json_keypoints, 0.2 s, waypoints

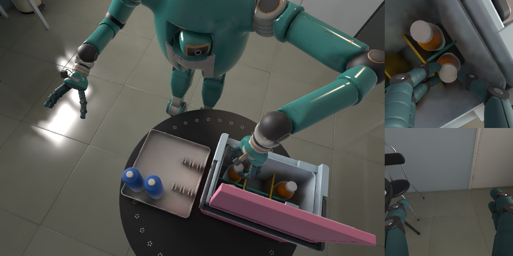R 466 -387 870, 94 -1 -35, -1 -100 -1, 126, tips 0 -75 146, 12 74 147, -12 74 147. L 494 288 925, 16 -11 -98, -62 -79 -1, 25, tips 0 22 146, 12 -20 147, -12 -20 147. Base. Camera 754 187 1619, -44 -11 -89, -31 95 3
{"right": {"points": [353.8, -386.2, 911.4, 467.2, -314.1, 870.5, 465.3, -460.2, 868.6], "thumb": [0.0, -74.9, 145.6], "index": [11.5, 73.7, 146.7], "middle": [-11.5, 73.7, 146.7]}, "left": {"points": [475.2, 301.2, 1042.6, 480.1, 270.0, 924.7, 507.7, 305.2, 925.0], "thumb": [0.0, 21.7, 145.5], "index": [11.5, -20.3, 146.9], "middle": [-11.5, -20.0, 147.2]}, "base": [0.0, 0.0, 0.000]}

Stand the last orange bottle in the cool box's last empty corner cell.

{"right": {"points": [354.3, -386.4, 912.6, 467.3, -313.8, 871.4, 466.1, -459.9, 869.8], "index": [11.5, 73.6, 146.8], "middle": [-11.5, 73.6, 146.8]}, "left": {"points": [480.5, 296.4, 1084.7, 482.9, 261.9, 966.8, 515.7, 304.1, 967.2], "thumb": [0.0, 27.1, 145.5], "index": [11.5, -26.3, 146.8], "middle": [-11.5, -26.6, 147.2]}, "base": [-0.1, 0.0, 0.000]}
